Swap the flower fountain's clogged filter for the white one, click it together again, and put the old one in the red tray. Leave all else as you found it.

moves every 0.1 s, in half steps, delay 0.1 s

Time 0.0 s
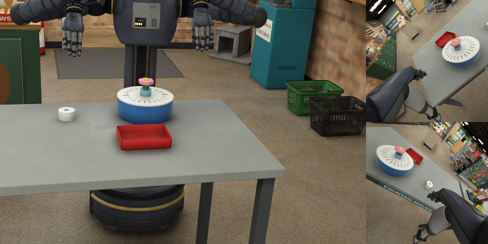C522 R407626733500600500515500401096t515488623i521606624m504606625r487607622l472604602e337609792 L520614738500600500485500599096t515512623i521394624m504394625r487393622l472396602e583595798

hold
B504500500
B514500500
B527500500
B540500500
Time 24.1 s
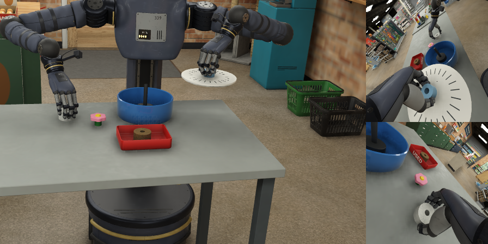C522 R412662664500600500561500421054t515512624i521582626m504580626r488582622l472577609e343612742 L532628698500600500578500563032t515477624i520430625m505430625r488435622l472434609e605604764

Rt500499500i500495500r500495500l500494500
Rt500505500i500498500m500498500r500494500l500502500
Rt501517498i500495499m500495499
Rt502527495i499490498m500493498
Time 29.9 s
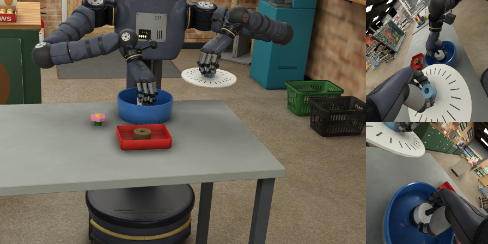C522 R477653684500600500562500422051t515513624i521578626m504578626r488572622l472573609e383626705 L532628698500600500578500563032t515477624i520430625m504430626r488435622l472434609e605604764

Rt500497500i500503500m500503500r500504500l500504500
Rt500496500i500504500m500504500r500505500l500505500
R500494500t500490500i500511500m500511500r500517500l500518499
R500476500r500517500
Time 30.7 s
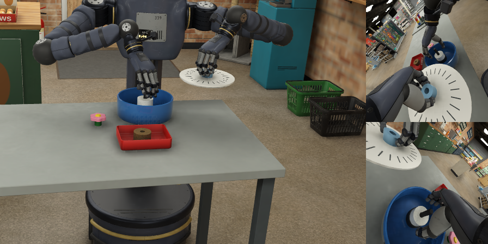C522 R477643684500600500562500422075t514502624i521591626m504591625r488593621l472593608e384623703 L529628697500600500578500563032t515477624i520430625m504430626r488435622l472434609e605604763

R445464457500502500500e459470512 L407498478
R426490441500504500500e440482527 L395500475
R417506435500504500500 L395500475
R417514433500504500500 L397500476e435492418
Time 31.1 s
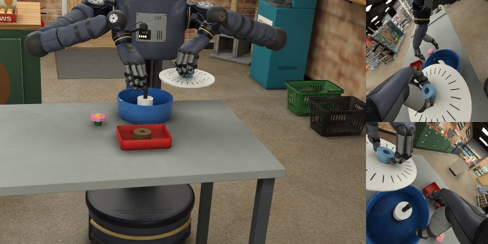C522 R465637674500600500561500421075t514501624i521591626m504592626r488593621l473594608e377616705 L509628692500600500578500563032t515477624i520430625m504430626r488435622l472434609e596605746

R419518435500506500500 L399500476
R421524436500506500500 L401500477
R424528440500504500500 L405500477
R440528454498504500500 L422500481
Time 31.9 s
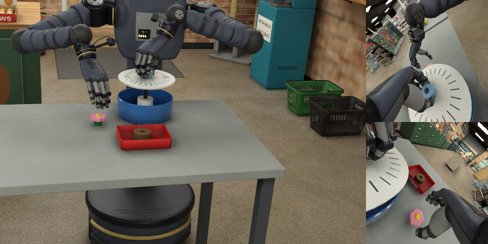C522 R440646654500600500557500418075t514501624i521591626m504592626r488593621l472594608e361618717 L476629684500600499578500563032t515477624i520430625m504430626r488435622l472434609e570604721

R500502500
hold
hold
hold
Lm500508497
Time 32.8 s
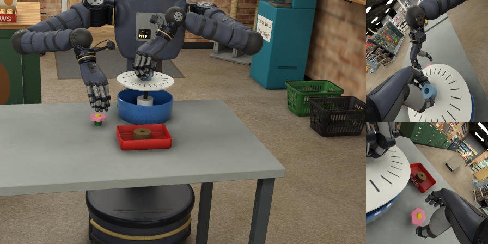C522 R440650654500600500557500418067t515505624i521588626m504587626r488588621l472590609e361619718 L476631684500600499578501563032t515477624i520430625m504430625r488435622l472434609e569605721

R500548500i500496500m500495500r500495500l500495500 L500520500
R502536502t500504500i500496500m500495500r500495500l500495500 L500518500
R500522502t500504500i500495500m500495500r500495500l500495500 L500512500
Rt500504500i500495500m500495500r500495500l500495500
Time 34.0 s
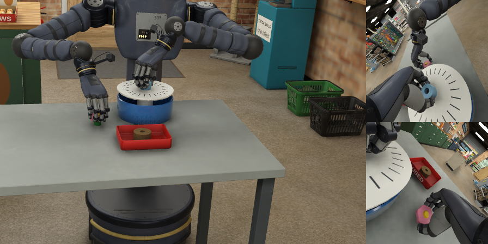C522 R440660654500600500557500418047t515513625i521574626m504574625r488570621l472571609e361623720 L476640684500600499578501563032t515477624i520430625m504431625r488435622l472434609e570609722

Rt501521496i499491498 L500528500
Rt501521496i500489498m501492498r500498500l500498500 L500520500
Rt501519497i500488498m501491498
L500504502
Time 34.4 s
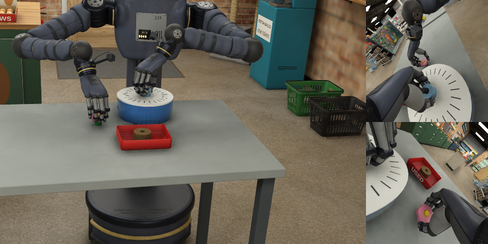C522 R440660654500600500557500418044t516516624i521575625m504575626r488568621l472570609e361623720 L476645684500600499578501563032t515477624i520431625m504431625r488435622l472434609e570612723

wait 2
L500502500t501489498i500506499m500505499
L500500500t500498500i500501500m500501500
Rt500517497i499490498m500492498 Lt500501500i500499500m500499500r500499500l500499500
R500496500t500514498i499492499m500493498 Lt500502500i500497500m500497500r500497500l500497500
R504476503 Lt500503500i500496500m500496500r500495500l500495500
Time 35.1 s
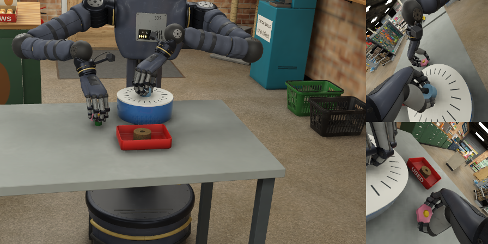C522 R440660654500600500557500418044t516516624i521574625m504574626r488567621l472569609e361623720 L476645684500600499578501563034t515479625i520429625m504430626r488435622l472434609e570612723

R509452506t500516498i500491499e502478488 L502496500t500506500i500494500m500494500r500491500l500491500
R528430522502498500500t500518497i500490498m501492498 L502478502t500511500i500489500m500488500r500485500l500482500
R548420538t500514498i500492498m501493498 L504456503r500485500l500485500
R563422551500496500500t500515498 L519436506r500490500
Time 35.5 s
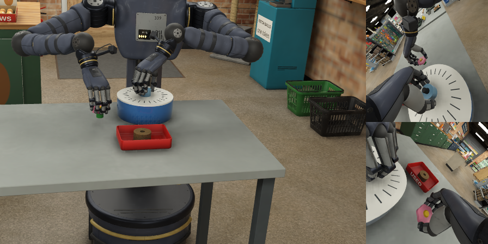C522 R443651656500600500557500418044t515515625i521574626m504574626r488567621l472569609e362620717 L476644684500600499578501563048t515485625i521422625m504422626r488425622l472423609e571611723

R570430557500494500500t500517497i499491498m500492498 L543430510
R574436559500494500500t501519497i499490499 L574448517l500499500
R578440560500496500500t501520496i499489498 L597470523
R580446562500496500500 L607488525
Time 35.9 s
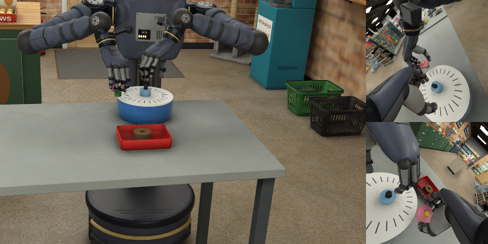C522 R457635667500600500560500420044t515515624i521574625m504574626r488567621l472569609e370616709 L485631686500600499578501563060t515491625i521417625m504416626r488415622l472413609e577605726

R578454562500496500500m500491498e568472456 L607496525e578496580
R565470553502496500500 L605502525502500498500
R549484540 L599504523
R530498524t500517497i500491498m501492497 L582506520
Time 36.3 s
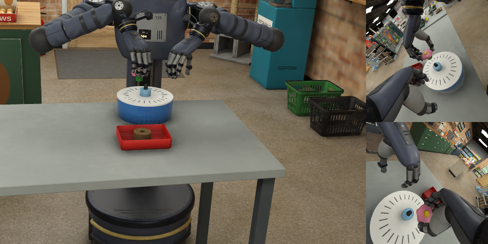C522 R473626680500600500562500422044t515516624i521574625m503574626r488567621l472569609e383611701 L508629691500600499578501563060t515491625i521417625m504416626r488415622l472413609e594605743

R514506511t500514498i500492499m501493498 L560506516
L535504509
Rt500515498 L518504503
Rt500517497i499491498m500492498
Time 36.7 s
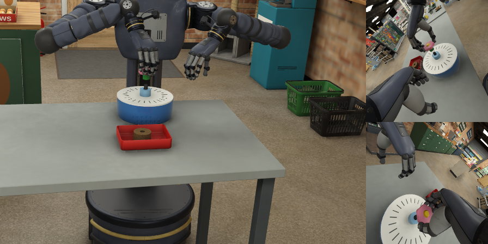C522 R477626684500600500563500422044t515515624i521574626m504574626r488567621l472569609e388611699 L522631695500600500578500563060t515491625i521417625m504416626r488415622l472413609e602605756

Rt500515498i500493499m500493498 L502500498
hold
hold
R502512500t501518497i499491498m501492498
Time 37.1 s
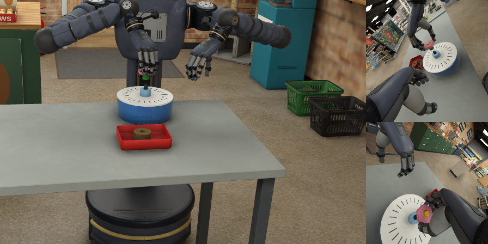C522 R477626684500600500563500422044t515515624i521574626m503574626r488567621l472569609e388611699 L523631695500600500578500563060t515491625i521417625m504416626r488415622l472413609e602605756

R502524500t502528494i499486497m501489497
R502528500t502532492i499483496m501488496
R502524500t502533491i499482496m501487496r500499500l500499500
R500520502
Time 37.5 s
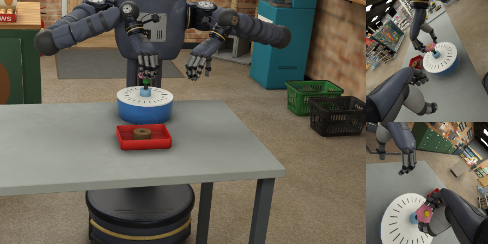C522 R477630684500600501563500422043t515516624i521574626m504574626r488567621l472569609e387613699 L523631695500600500578500563060t515491625i521417625m504416626r488415622l472413609e602605756

R500518502m500486496
R500512500
hold
hold
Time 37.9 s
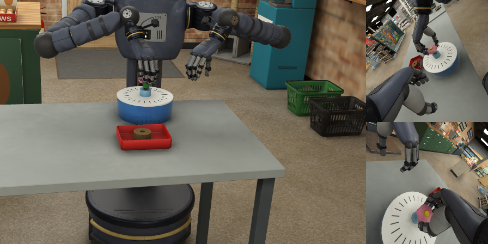C522 R477634684500600501563500422043t515517624i521574626m503574626r488566621l472568609e387615700 L523631695500600500578500563060t515491625i521417625m504416626r488415622l472413609e602605756

R500508500
R500516500
R500522500
R498526500t503535490i499481495 L500500500
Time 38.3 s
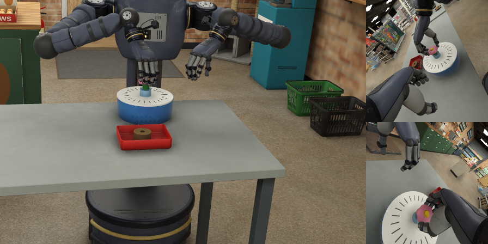C522 R477635684501600500563500422043t515516624i521574626m503574626r488566621l472568609e386616701 L523631695500600500578500563060t515491625i521417625m504416626r488415622l472413609e602605756

R498532498t503539488i499479494m501485495
R498538498502500502500t504543485i499476493m501485496
R498538498t505545484i499476493m501485496
hold
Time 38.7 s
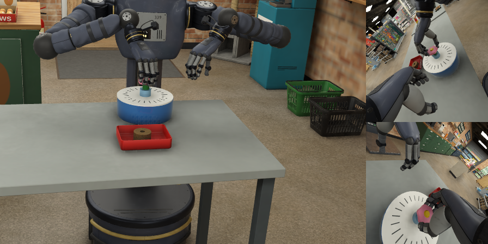C522 R478636684501600498563498422043t515516624i521573625m503573625r488566621l472568609e386617701 L523630696500600499578500563060t515491625i521417625m504416626r488415622l472413609e602605756

hold
R498524498
R498512498
R499504496
R498496498
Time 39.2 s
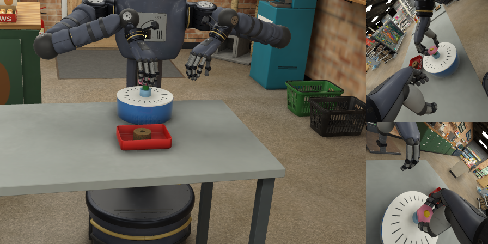C522 R478635684500600499563499422042t515516624i520573625m503574625r488566621l472568609e386617701 L523631695500600500578500563060t515491625i521417625m504416626r488415622l472413609e602605756

R498494498
hold
hold
R500498498t502524495i500487497m501492498
R500502498t500499500i500499500m500499500
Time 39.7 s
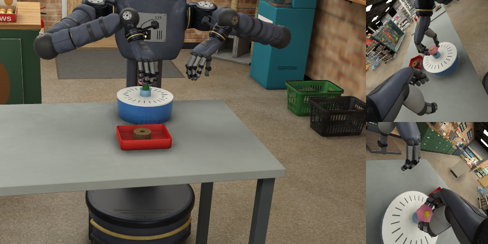C522 R477635684500600500563500422043t515516624i521574625m503574626r488566621l472568609e386616701 L523631695500600500578500563060t515491625i521417625m504416626r488415622l472413609e602605756

Rt500499500i500502500m500501500r500502500l500502500
Rt500498500i500503500m500503500r500503500l500503500
Rt500498500i500504500m500504500r500505500l500505500
Rt500494499i500507500m500508500r500512500l500512500
Rt500487499i500514500m500514500r500517501l500518500
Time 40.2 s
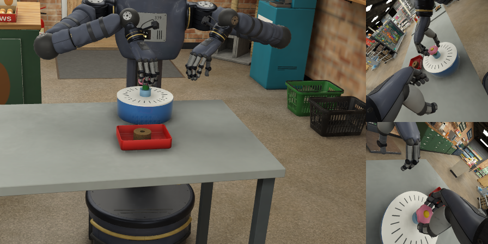C522 R477635684500600500563500422049t515513625i521577626m503577626r488569621l472571609e386617701 L523631695500600500578500563060t515491625i521417625m504416626r488415622l472413609e602605756

Rt500486500i500516500m501516500r500519501l500519498
R500500500t500491500r500516500l501512498
Rm501505499
Rl500503499
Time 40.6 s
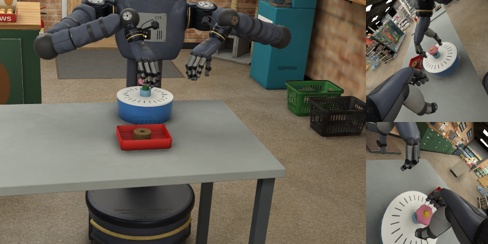C522 R477635684500600500563500422080t515499624i521593626m504593626r488591623l472592608e386617701 L523631695500600500578500563060t515491625i521417625m504416626r488415622l472413609e602605756

hold
Rt500501500
R500496500
R500474500
R496448501
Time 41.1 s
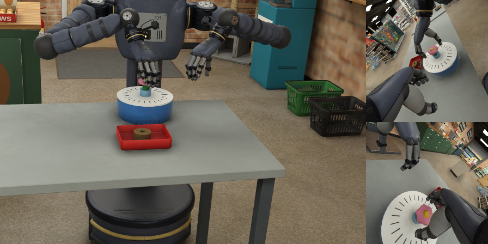C522 R477635684500600500563500422081t515499624i521594626m504594625r488595622l472595607e387616701 L523631695500600500578500563060t515491625i521417625m504416626r488415622l472413609e602605756

R471438513
R442438523e457462512
R419448531e431468527
R412458534e423474538
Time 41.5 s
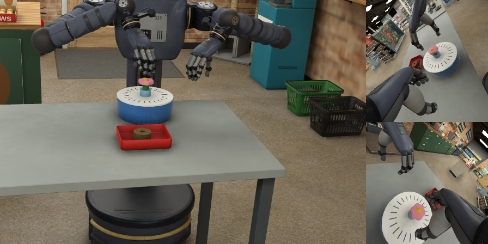C522 R472623686500600500563500422080t515499624i521595626m504594625r488595622l472595607e383610701 L523631695500600500578500563060t515491625i521417625m504416626r488415622l472413609e602605756

R425472528e433484538
R445482522
R467490512
R482494507
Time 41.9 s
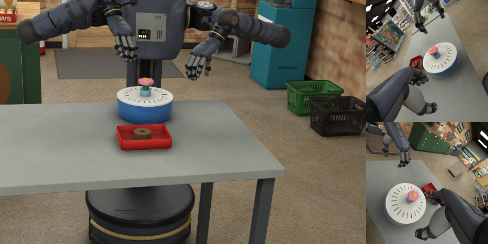C522 R456616692500600499563499422080t515499624i521595626m504594625r488595622l472595607e369606708 L523631695500600500578500563060t515491625i521417625m504416626r488415622l472413609e602605756

hold
hold
hold
hold
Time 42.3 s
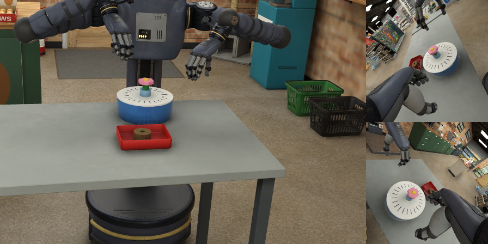C522 R453616693500600500563500422080t515499624i521595626m504594625r488595622l472595607e367606710 L523631695500600500578500563060t515491625i521417625m504416626r488415622l472413609e602605756

hold
hold
hold
hold
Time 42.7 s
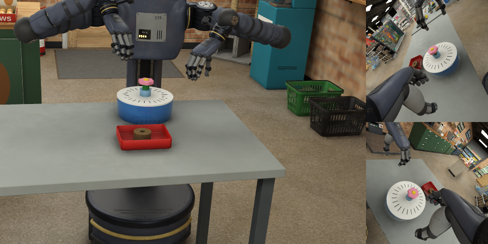C522 R453616693500600500563500422080t515499624i521595626m504594625r488595622l472595607e367606710 L523631695500600500578500563060t515491625i521417625m504416626r488415622l472413609e602605756

hold
hold
hold
hold
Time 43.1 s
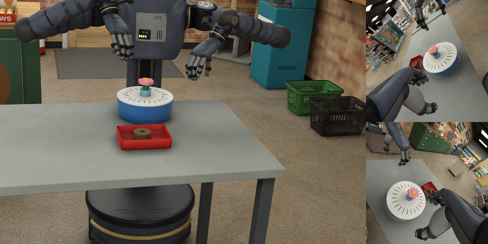C522 R453616693500600500563500422080t515499624i521595626m504594625r488595622l472595607e367606710 L523631695500600500578500563060t515491625i521417625m504416626r488415622l472413609e602605756

done
